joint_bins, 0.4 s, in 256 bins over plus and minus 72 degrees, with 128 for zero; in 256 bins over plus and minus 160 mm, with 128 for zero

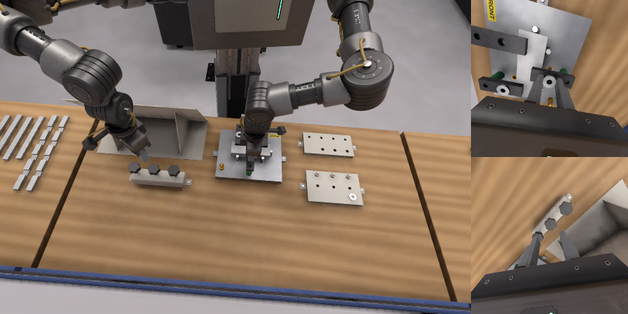R joints 108 54 -118 123 -73 2 -158, 430 -360 226, 0 0 -100, -71 -71 0, 40. L joints 86 -5 -112 100 -69 -8 93, 398 -11 103, 0 0 -100, 98 -19 0, 25. Torso joints 880. Base. Camera 811 -139 857, -47 8 -88, 11 99 3

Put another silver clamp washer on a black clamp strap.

128 128 128 128 128 128 128 92 127 128 127 127 129 127 127 0 128 128 128 128
